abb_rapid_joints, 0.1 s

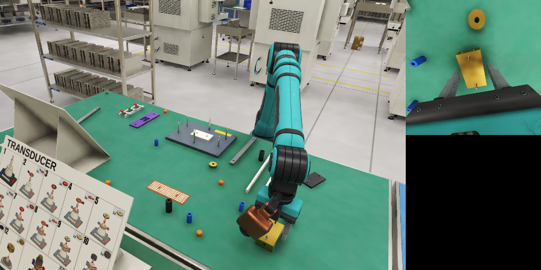R joints 1 21 86 0 73 23, 859 -12 836, 0 -1 -100, 40 92 0, 63. Camera 1453 -149 1460, -86 -11 -50, -16 99 6
MoveAbsJ [0.8,21.1,85.7,-0.3,72.8,22.6], vmax, fine, tool0;
g_MoveTo 63.3;

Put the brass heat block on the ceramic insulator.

MoveAbsJ [0.8,21.3,86.7,-0.3,71.5,22.6], vmax, fine, tool0;
